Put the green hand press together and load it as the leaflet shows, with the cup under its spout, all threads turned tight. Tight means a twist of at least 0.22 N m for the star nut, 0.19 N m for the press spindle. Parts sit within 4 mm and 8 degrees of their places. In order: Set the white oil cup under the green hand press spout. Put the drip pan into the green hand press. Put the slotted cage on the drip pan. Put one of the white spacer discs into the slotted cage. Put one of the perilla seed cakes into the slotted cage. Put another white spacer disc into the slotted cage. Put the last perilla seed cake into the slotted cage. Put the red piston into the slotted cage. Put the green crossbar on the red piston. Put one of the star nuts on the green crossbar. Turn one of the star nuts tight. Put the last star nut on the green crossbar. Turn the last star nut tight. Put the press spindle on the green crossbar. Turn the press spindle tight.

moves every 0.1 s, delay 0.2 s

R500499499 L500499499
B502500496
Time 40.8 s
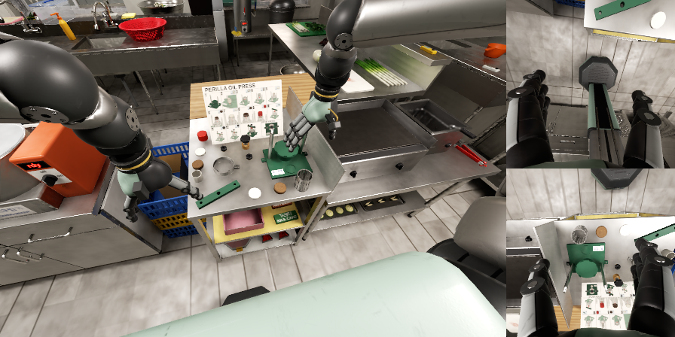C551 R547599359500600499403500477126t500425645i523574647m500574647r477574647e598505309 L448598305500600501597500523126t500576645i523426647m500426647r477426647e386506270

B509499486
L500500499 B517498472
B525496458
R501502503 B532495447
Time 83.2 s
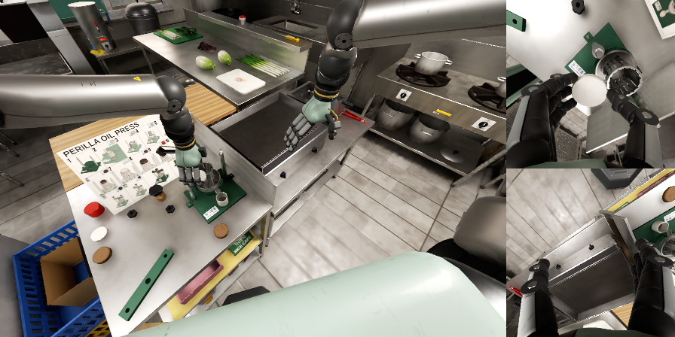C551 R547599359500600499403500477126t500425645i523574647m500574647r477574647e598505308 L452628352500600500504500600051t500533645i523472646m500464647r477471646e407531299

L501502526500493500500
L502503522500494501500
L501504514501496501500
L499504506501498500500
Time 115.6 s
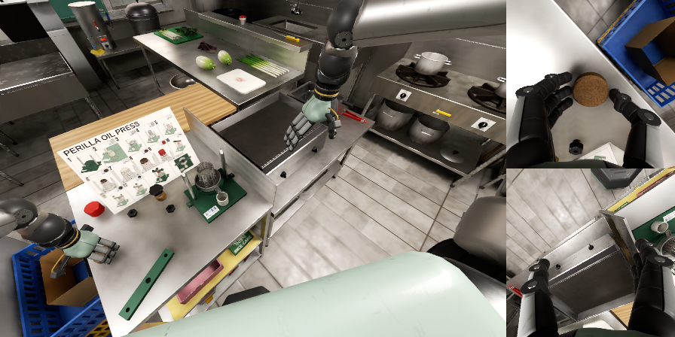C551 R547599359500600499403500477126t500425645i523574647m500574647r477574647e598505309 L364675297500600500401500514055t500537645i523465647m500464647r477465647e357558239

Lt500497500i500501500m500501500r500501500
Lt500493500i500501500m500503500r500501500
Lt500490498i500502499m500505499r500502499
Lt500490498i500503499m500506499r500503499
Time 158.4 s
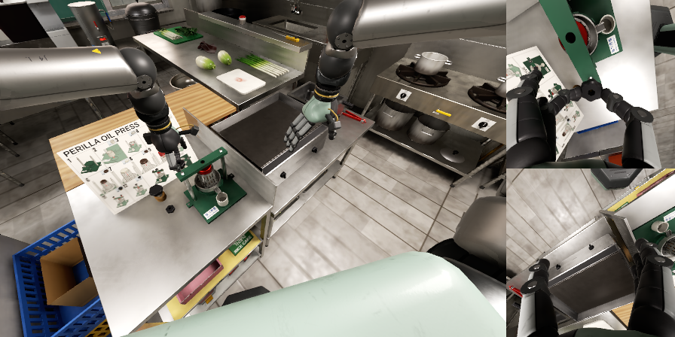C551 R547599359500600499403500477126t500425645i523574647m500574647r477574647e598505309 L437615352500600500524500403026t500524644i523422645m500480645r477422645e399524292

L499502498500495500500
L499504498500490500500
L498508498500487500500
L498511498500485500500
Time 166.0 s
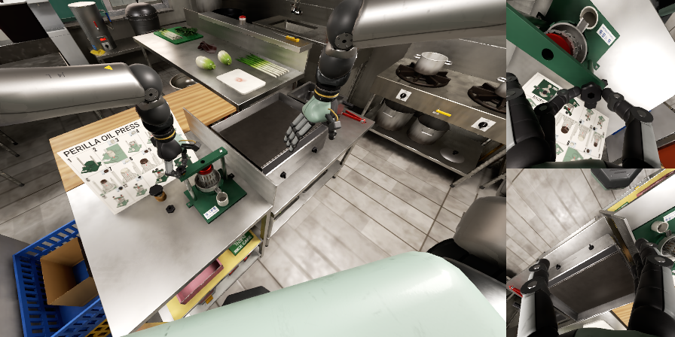C551 R547599359500600499403500477126t500425645i523574647m500574647r477574647e598505309 L438623352499600500481500402030t500526645i523398630m500478646r477400631e399529294

L499499498500541499500t500485495i500506505m500518493r500506505e505491500
L499498498500554499500t500483495i500506505m500521493r500507505
L499498499500558499500t500481493i500506505m500524490r500507504e508487500
L499499499500557499500t500479492i500506504m500528488r500507504
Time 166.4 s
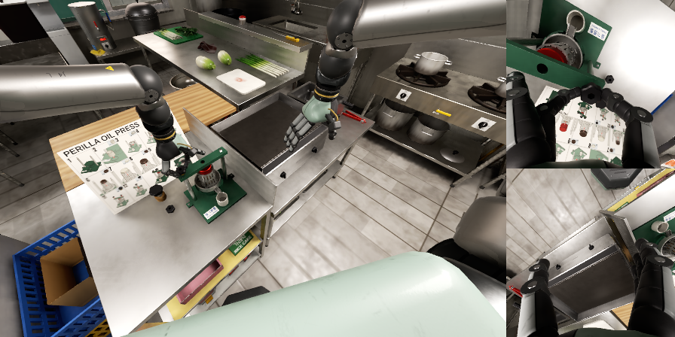C551 R547599359500600499403500477126t500425645i523574647m500574647r477574647e598505309 L438624352500600500435500424028t500525645i523405636m500479646r477406636e400526294

L499498500500557500500t500478491m500530486r500507504e510486500
L500498500500557500500t500478492i500503502r500507504
L500498500500557499500t500479492i500504502m500529487r500507504
L500498500500556499500m500528487r500507503e505495500
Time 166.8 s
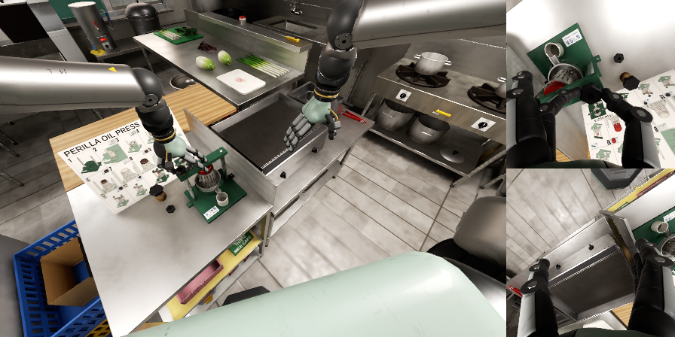C551 R547600359500600499403500477126t500425645i523574647m500574647r477574647e598505309 L437624351499600499400499502027t500524644i523411640m500479646r477415642e404520293

L501498500500557499500e502500501
L501498500500558499500t500480493i500504502m500527488
L501498500500557499500e502500501
L502498499501558499500t500481493i500504502e501502501
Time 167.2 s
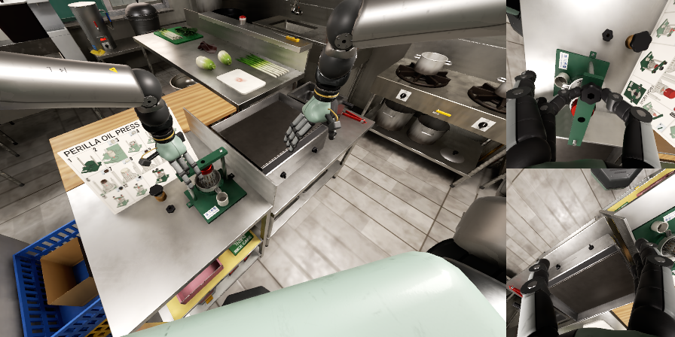C551 R547599359500600499403500477126t500425645i523574647m500574647r477574647e598505309 L437624351500600499436500577027t500524644i523415642m500479646r477422645e405518293

L502498499500557499500e502501501
L502498499500558500500e503501502
L502499498500558500500i500503501e502501502
L502498498500557499500e502501502
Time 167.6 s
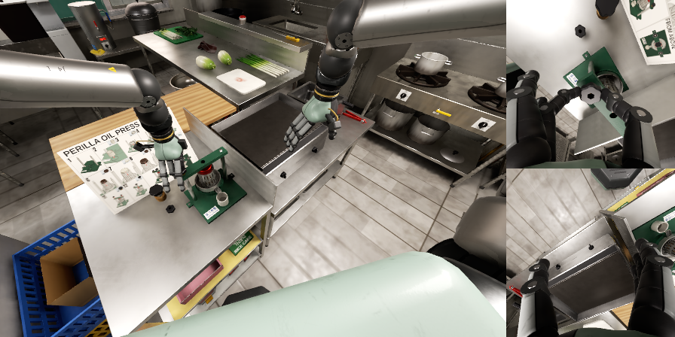C551 R547599359500600499403500477126t500425645i523574647m500574647r477574647e598505308 L437624352499600500519500598027t500524644i523419644m500479646r477422645e405518292

L502498498499557499500e502502502
L501498497499557499500e503502502
L501498497500557499500e502502502
L501499497500556500500e502502502
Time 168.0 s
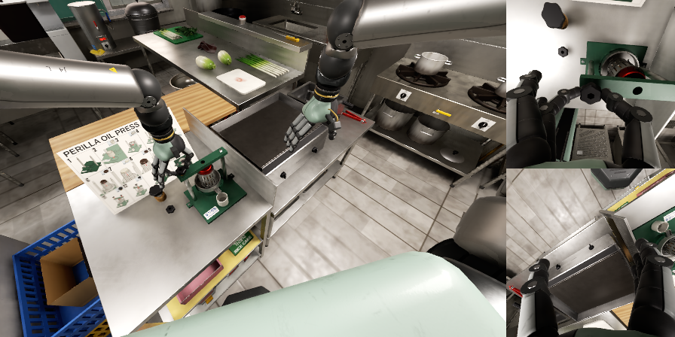C551 R547599358500600499403500477126t500425645i523574647m500574647r477574647e598505308 L437624352500600500587500549027t500524644i523422645m500479646r477422645e405518292

L501499497500557500500e504500502
L500498497499557499500
L500498497499557499500t500483494i500501500m500524490
L499498497500540500500t500492498m500511497
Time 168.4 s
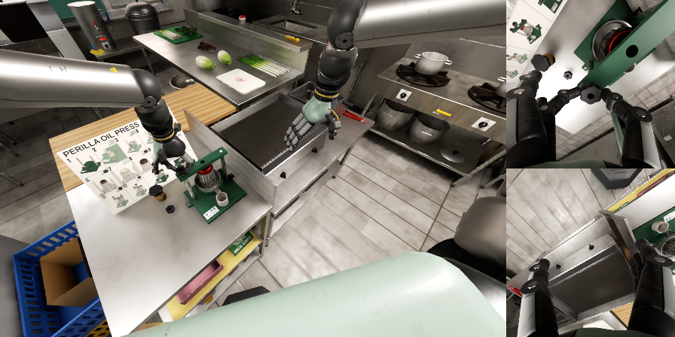C551 R547599358500600499403500477126t500425645i523574647m500574647r477574647e598505308 L437624352500600500594500466027t500524644i523422645m500479646r477422645e406517292

L499498497500517500500t500501500i500499500m500500501
L498498497500503500500i500499500m500499500
L498499498500498500500t500501500
L498500498500481500500t500501500m500500499
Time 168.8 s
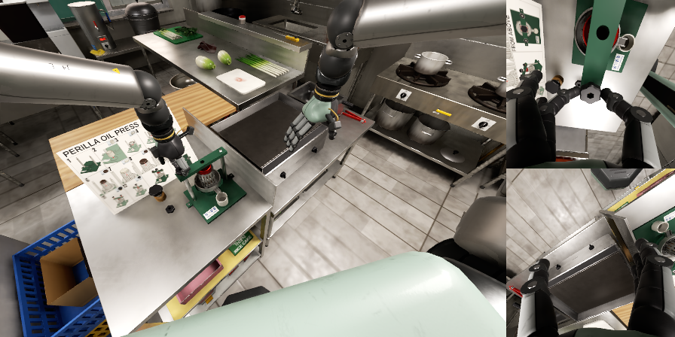C551 R547599359500600499403500477126t500425645i523574647m500574647r477574647e598505308 L437624352500600500575500434031t500525645i523421645m500477647r477422645e408514292

L499500498500459500500t500501499i500499499m500499499r500498499e488519504
L500500498500446500500t500504499m500497499
L499500498500443501500t500503500m500496500
L500499498501444501500t500502500m500497500
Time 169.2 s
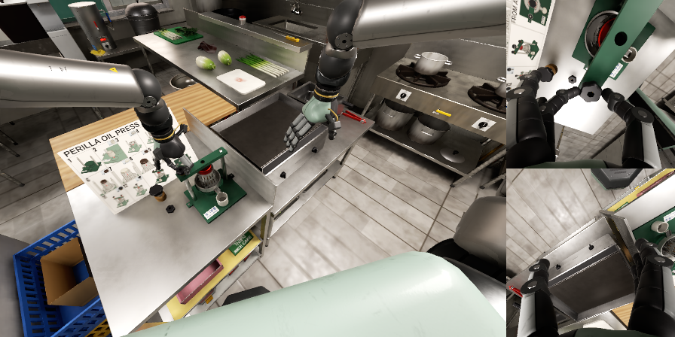C551 R547600359500600499403500477126t500425645i523574647m500574647r477574647e598505309 L437624352500600500598500482033t500527644i523421644m500476646r477421644e403520293

L501499498501443501500i500490495r500490495
L500499498500444500500t500501500i500484491r500484491
L500499498500444500500e498510502
L500500498500443501500i500487491r500488492
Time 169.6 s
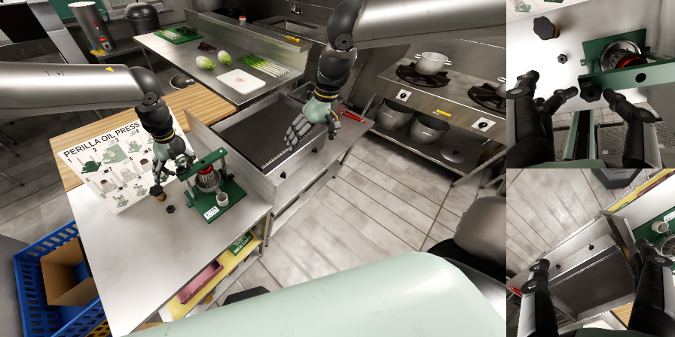C551 R547600359500600499403500477126t500425645i523574647m500574647r477574647e598505309 L437624352500600500578500562038t500529644i523413640m500473646r477413640e400526293

L500500498500443501500i500491493r500491493e499511503
L500499499501442501500i500493494r500493494e499507502
L500499499501442501500e502500501
L500499498500444500500e503498501
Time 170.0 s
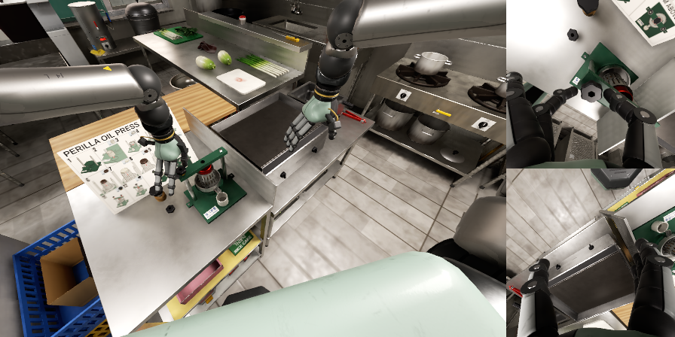C551 R547599359500600499403500477126t500425645i523574647m500574647r477574647e598505308 L437624352500600500502500600039t500529644i523400631m500473646r477400631e398530293

L501499499500444500500e504499502
L500499499501443501500i500499499r500499499e503501502
L500499499501444501500e502502502
L500499499500443500500e502502502
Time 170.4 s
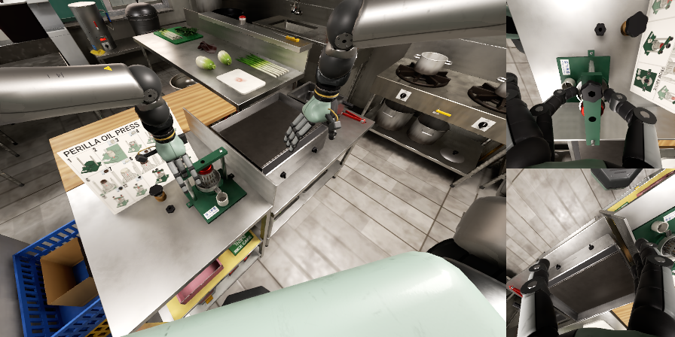C551 R547599359500600499403500477126t500425645i523574647m500574647r477574647e598505309 L437624352499600500425499566039t500529644i523398629m500473646r477398629e399529294

L500499499500442500500e502500501
L499500498500443500500e502500501
L499499499501444501500e501502501
L499499499501443501500e502503502
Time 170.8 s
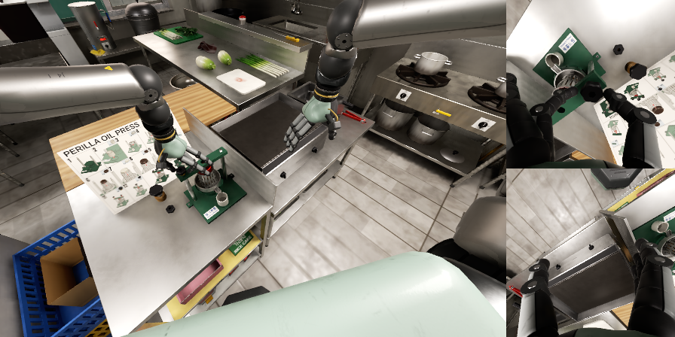C551 R547599359500600499403500477126t500425645i523574647m500574647r477574647e598505308 L438624352500600500401500485039t500529644i523397629m500473646r477398629e399528294

L500500499500443500500e502502502
L499499499500443500500e502502502
L499499498501443500500e501501501
L499499498501459500500t500497501m500503501
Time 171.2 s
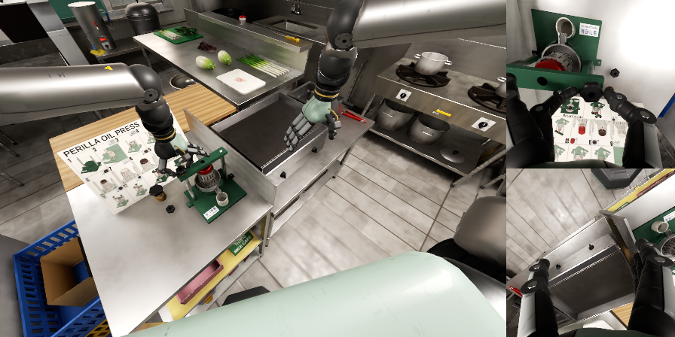C551 R547599359500600499403500477126t500425645i523574647m500574647r477574647e598505309 L437624352500600500447499415039t500529644i523397629m500473646r477398629e399529294

L500499499500482500500t500496501m500504501
L500500499500495500500
Lt500495500m500505500
Lt500498499m500503499
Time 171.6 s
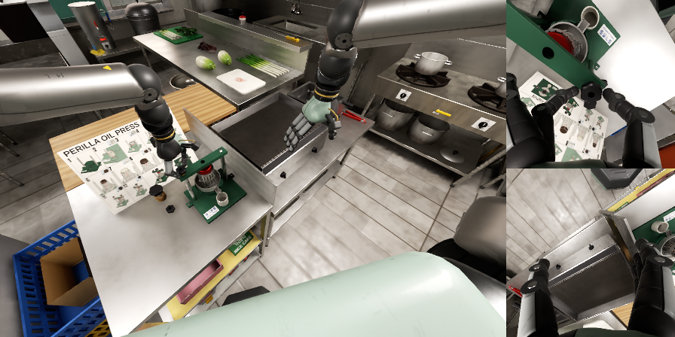C551 R547599359500600499403500477126t500425645i523574647m500574647r477574647e598505309 L437624352500600500483500402034t500527645i523397629m500476647r477398629e399530294

Lt500491497i500502502m500513495r500502502
Lt500483494i500504504m500525490r500504504
Lt500477491i500506505m500533484r500506505
L499498498t500477490i500506505m500533484r500506505
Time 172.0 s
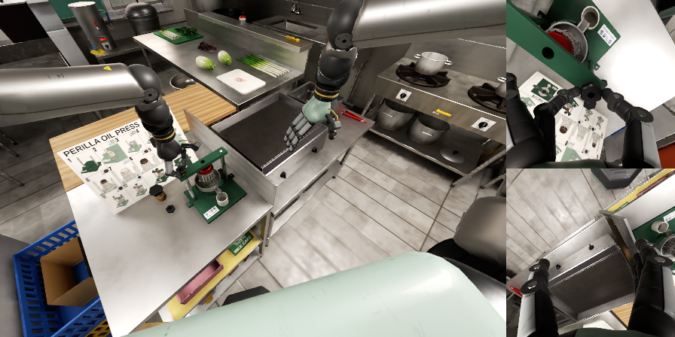C551 R547599359500600499403500477126t500425645i523574647m500574647r477574647e598505309 L437624352500600500483500402029t500525645i523399630m500479646r477399630e399530294

L498498498t500477491i500506505m500531485r500506505
Lt500477491i500506505m500532485r500506505
Li500507505r500507505
Li500507505m500531485r500507505
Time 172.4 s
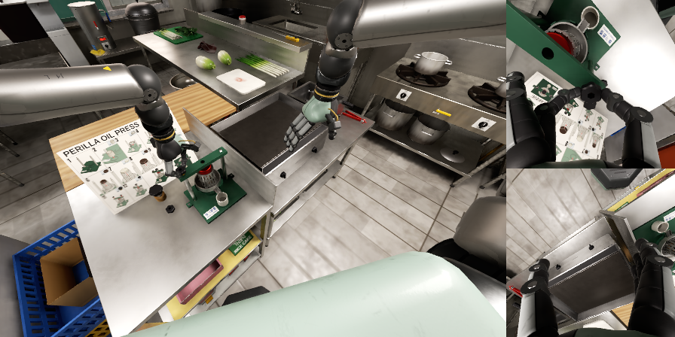C551 R547599359500600499403500477126t500425645i523574647m500574647r477574647e598505308 L437624352500600500482500402027t500524644i523405636m500479646r477405636e398530293

Lt500478492r500506504
L498498499500507500500i500505503m500531486r500506504
L498498499500529500500
L498498499500549500500e508488501
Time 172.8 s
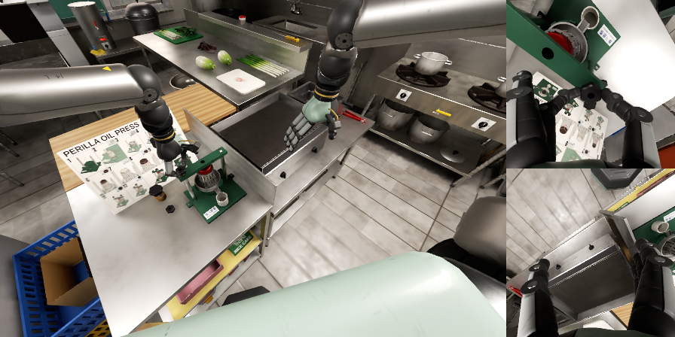C551 R547599359500600499403500477126t500425645i523574647m500574647r477574647e598505308 L437624352500600500478500402027t500524644i523412640m500479646r477413641e398530293

L498499499500556500500i500503501m500530486r500501500
L498498499500558500500
L498498499500558499500t500479492i500503502e510486500
L498499499500558499500t500480493i500504502m500530487r500502501
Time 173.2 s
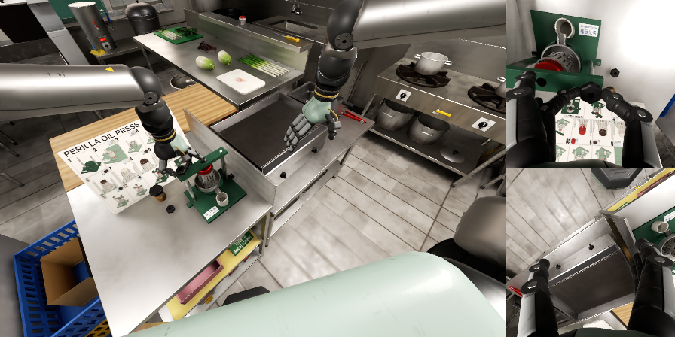C551 R547600359500600499403500477126t500425645i523574647m500574647r477574647e598505309 L437624352500600500415500447027t500524644i523417643m500479646r477416643e400525293

L498498499500559500500i500504502m500529487r500504502
L499498499500558500500i500501500
L499499499500558500500t500481493i500501500m500529487e507495502
L499498499500557500500t500482493i500502500m500528488r500502501e503500502
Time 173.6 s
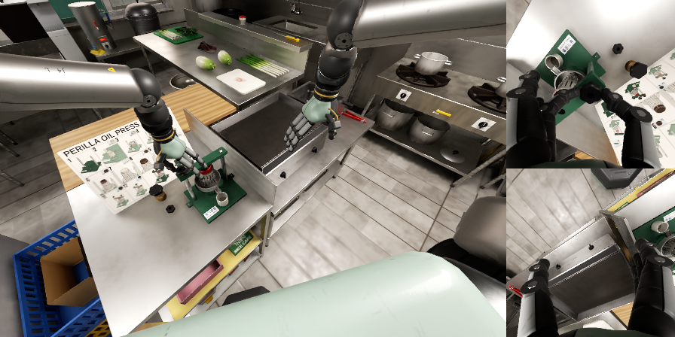C551 R547599359500600499403500477126t500425645i523574647m500574647r477574647e598505309 L437624352500600500405500532027t500524644i523420645m500479646r477419644e404519292

L499499499500557499500i500503501m500527488r500502501
L499499499500557499500e502501501
L500498499500558500500t500482494e502502502
L500498498500557500500e503501502
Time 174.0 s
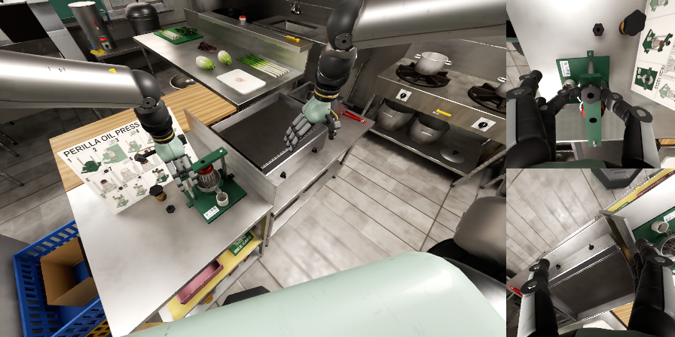C551 R547599359500600499403500477126t500425645i523574647m500574647r477574647e598505309 L437624352500600500464500593027t500524644i523422645m500479646r477420645e405518292

L500499498500557500500e501502502
L499499498500557500500
L499499498499558499500t500482494m500526489r500501500e503500502
L499499498499557500500e500505502
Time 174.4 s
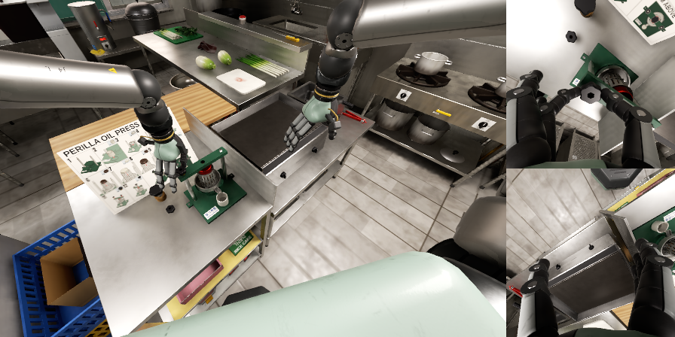C551 R547600359500600499403500477126t500425645i523574647m500574647r477574647e598505308 L437624352500600500549500587027t500524645i523423645m500479646r477421645e405517292

L499499498500557500500t500483494
L499499498500558499500m500525490r500501500e502501501
L499499497499557500500e499505502
L498499498500557500500
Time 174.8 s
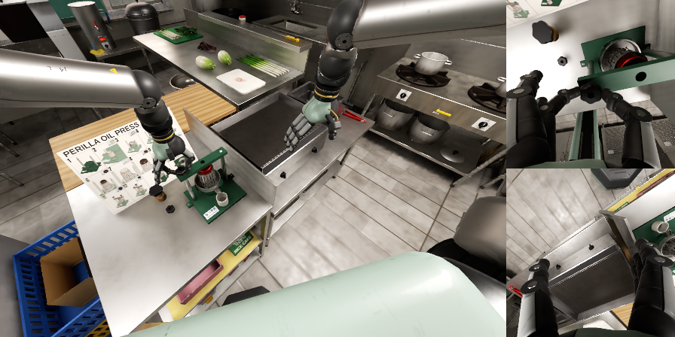C551 R547599359500600499403500477126t500425645i523574647m500574647r477574647e598505308 L437624352500600500598500518027t500524645i523423645m500479646r477422645e405517292

L498499498500557500500
L498499498500550500500t500489496m500516494
L498499498499528500500t500497499m500504499
Lt500501500m500499500
